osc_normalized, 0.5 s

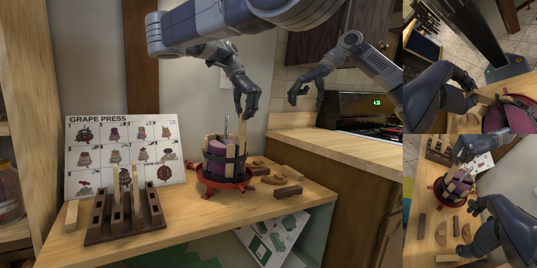R 387 -210 343, 0 0 -100, 50 87 0, 69, tips 15 4 124, 24 89 126, 6 88 125, -10 40 66, -21 39 59. L 410 41 298, 0 -1 -100, 97 26 0, 7, tips 15 -34 124, 24 -56 125, 7 -56 125, -10 -43 56, -22 -42 50. Base. Camera -131 421 383, 90 -38 -23, -38 -92 4

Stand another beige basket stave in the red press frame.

[0.000, 0.000, 0.000, 0.000, 0.000, 0.000, -0.44, 0.000, 0.000, 0.000, 0.000, 0.000, 0.000, 0.000, 0.000, 0.000, 0.000, 0.000, 0.000, 0.000, 0.000, 0.000, -0.002, -0.004, -0.051, 0.000, 0.000, 0.000, 1.00, 0.000, 0.000, 0.000, 0.000, 0.000, 0.000, 0.000, 0.000, 0.000, 0.000, 0.000, 0.000, 0.000, 0.000, 0.000, 0.000, 0.000, 0.000]
